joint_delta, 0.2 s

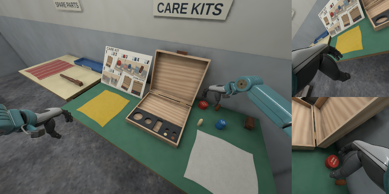R joints 59 49 -40 72 64 -60 -6, 627 -390 880, 0 0 -100, 96 26 0, 69, tips 15 5 125, 24 88 126, 6 89 125. L joints 76 92 -78 137 52 -58 57, 408 350 934, 0 0 -100, -100 0 0, 61, tips 15 -9 124, 24 -85 125, 6 -85 125. Torso joints 275. Base. Head 0 43. Camera 164 0 1336, 74 0 -68, 0 -100 0

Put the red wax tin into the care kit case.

R513459492431492523468501t500500500i500501500m501500500 L500500500500500500500501t500500500i500500500m501500500 E500500
